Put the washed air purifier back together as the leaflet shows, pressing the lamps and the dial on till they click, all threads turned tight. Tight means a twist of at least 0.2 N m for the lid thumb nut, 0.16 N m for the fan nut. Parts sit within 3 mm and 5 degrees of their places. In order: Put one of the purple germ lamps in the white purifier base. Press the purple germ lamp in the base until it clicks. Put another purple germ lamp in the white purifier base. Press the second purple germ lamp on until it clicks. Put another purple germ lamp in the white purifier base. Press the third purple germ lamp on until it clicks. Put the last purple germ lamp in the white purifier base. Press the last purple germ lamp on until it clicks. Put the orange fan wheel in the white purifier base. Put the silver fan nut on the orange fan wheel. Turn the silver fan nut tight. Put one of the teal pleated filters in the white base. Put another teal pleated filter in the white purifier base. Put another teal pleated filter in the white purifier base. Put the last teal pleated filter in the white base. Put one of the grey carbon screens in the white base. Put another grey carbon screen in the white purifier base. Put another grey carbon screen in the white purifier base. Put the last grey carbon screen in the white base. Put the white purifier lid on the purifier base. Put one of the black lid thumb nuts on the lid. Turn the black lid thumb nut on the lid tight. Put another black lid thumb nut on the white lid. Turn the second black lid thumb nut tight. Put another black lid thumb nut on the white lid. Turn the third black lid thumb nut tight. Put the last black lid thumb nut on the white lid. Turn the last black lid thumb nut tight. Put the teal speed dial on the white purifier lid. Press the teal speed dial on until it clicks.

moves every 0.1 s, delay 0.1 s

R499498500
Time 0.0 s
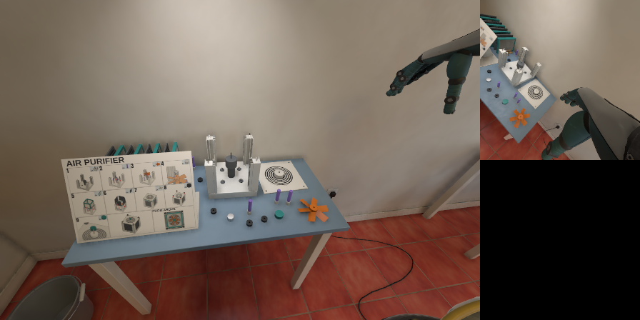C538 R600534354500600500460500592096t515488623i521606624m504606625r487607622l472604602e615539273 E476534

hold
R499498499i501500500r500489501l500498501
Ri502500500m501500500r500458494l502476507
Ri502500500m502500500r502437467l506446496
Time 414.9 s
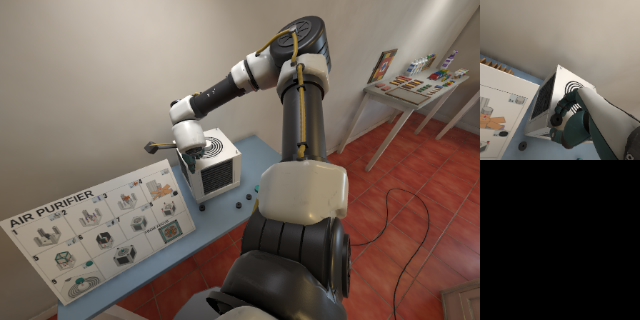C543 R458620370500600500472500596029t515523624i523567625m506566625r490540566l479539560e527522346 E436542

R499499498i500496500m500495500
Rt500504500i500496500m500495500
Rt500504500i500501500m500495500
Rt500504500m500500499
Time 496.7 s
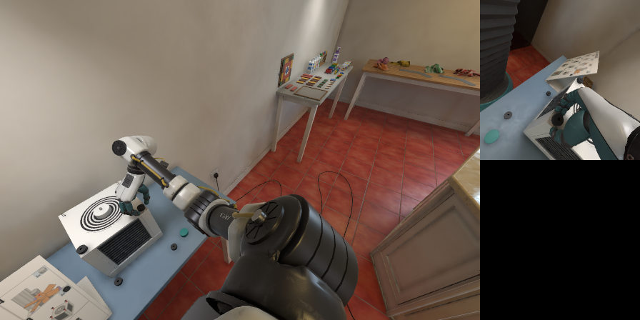C542 R409643345500600500454500411031t515524624i523569626m507570626r490540566l478539559e476611318 E436542

Rt500504500i500494500m500494500
Ri500494500m500494500
Rt500504501i500494500m500494500
Rt500503500i500499499m500494499
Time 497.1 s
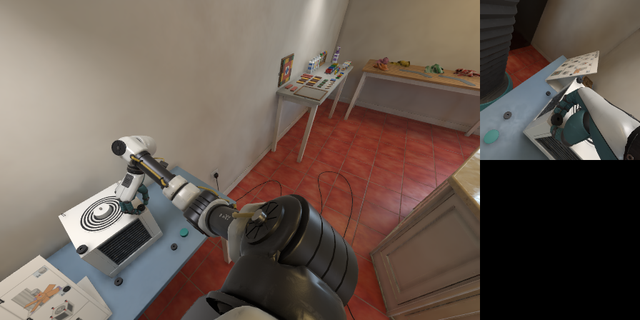C542 R409643345500600500454500411022t515527624i524565626m507564626r490540566l478539559e476611318 E436542

Rt500504500i500500499m500499499
Rt500509497i499493498m499495498r500500499
Rt501518494i499488497m499491496r500500497l501500497
Rt502520493i498486496m499489495
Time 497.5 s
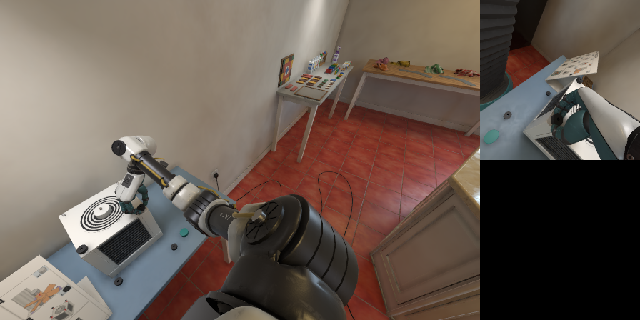C542 R409643345500600500454500411018t515530624i524564625m506562625r490540565l478539559e476611318 E436542

Rr500500497
R501498499500501500500t502520493m500489496r500500497l501501498
R501498499500505500500i498487496l501501498
R501498499500511500500t503521493i498486496r500500497l500500498
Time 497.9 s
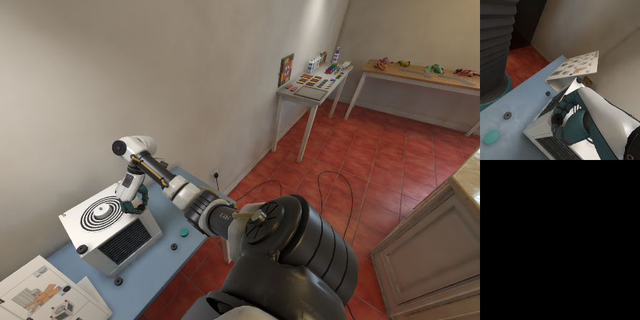C542 R409643345500600500453500412017t515530624i524563625m506561625r490540562l479540555e476611318 E436542

R501498499501519500500m499489495r500500497l500500498
R501498499501526500500t504524491i497486495m499488494l500500498
R501498499500529500500t504526490i497484494m499487494r500501498l500501498
R501498499500530500500t504528489m500486494
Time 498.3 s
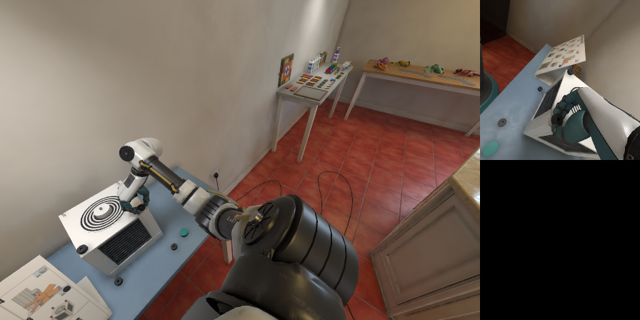C542 R409643345500600500428500431016t514530624i524562626m506561625r490540559l479540553e483615318 E436542

R501498499501530500500r500501498l500501499
R500498499501530500500i496484494r499501499l500501499
R500498499500530500500t505527489m499486493r499501499
R501498499500531500500
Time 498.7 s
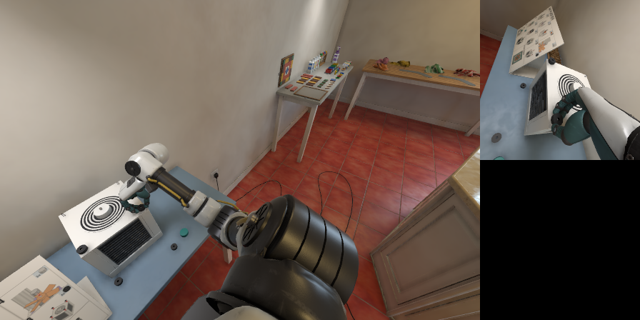C542 R409643345500600500405500469016t515531624i525561626m507561625r490541557l478542551e491622314 E436542

R501498499501530500500
R500498499501530500500r500502499
R500498499500530500500
R500498499500531500500
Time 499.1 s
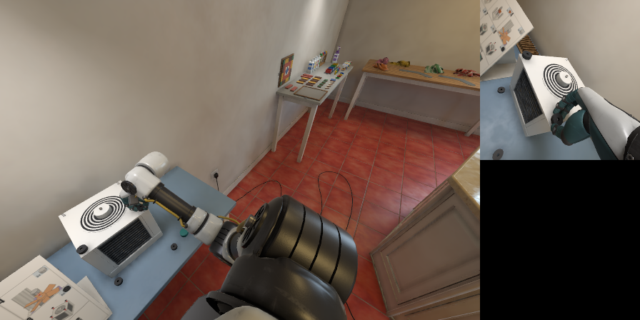C542 R409643345500600500401500514015t516531624i525562626m506561625r490543556l478542551e493627304 E436542

R500498499501530500500
R500498499501530499500
R500498499501530499500
R500498499500531500500
